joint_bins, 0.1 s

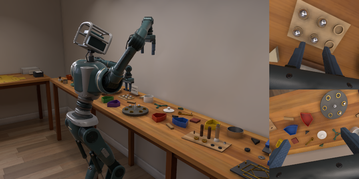R joints 164 35 -126 84 -36 111 -140, 351 -224 1349, 0 0 -100, 0 100 0, 110. L joints 97 44 -109 74 99 -78 38, 552 311 934, 0 0 -100, -17 98 0, 38. Torso joints 409. Base. Camera -735 -1585 1530, 56 79 -25, 81 -58 0

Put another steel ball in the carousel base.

128 127 128 127 128 129 128 255 128 126 121 126 131 135 127 89 127 128 128 128
